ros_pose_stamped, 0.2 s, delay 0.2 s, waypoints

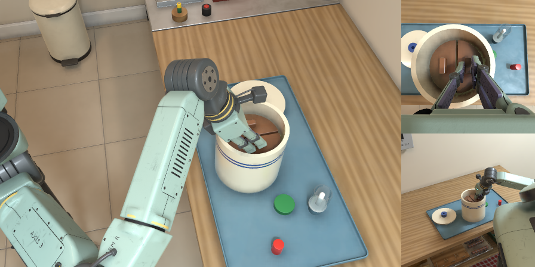R 690 184 156, 46 21 -86, 41 -91 0, 14. Camera 691 -310 853, -13 57 -81, 98 21 -1
pose: {position: {x: 0.6900, y: 0.1843, z: 0.1565}, orientation: {x: -0.944, y: -0.202, z: -0.255, w: 0.054}}
gripper: {position: 0.0136}

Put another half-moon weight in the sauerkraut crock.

pose: {position: {x: 0.6900, y: 0.1841, z: 0.1567}, orientation: {x: -0.943, y: -0.206, z: -0.254, w: 0.056}}
gripper: {position: 0.0228}
